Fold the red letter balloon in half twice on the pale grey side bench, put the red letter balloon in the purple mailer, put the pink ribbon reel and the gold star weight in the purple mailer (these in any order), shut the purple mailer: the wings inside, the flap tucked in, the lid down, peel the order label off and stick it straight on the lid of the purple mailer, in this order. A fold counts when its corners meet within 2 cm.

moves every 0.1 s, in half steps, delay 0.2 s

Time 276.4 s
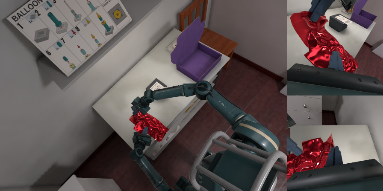C562 R429777353440579483433462564002e536720359 L447790332517553583598500480000e482785230

L497500499
hold
hold
hold
hold
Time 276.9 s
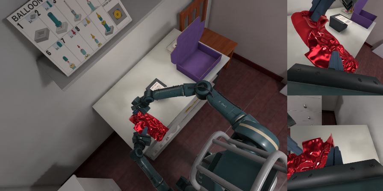C562 R429777353440579483433462564002e536719359 L447790331517553583598500480000e482785230

hold
R491502511 L496500505
R480502521 L492500510498500501500
R474504522501500502500 L490502514496500501500
R474504522 L490502514
R475502524 L490502514497500499500
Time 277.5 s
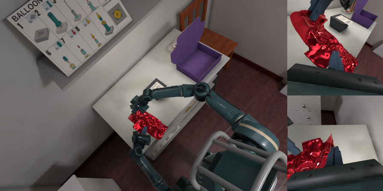C562 R426777356440578483433462564002e533721356 L446791333517555582598500480000e481784232

R479504522501500502500 L489502512498500501500
R485502513 L494502509498500501500
hold
L500498500
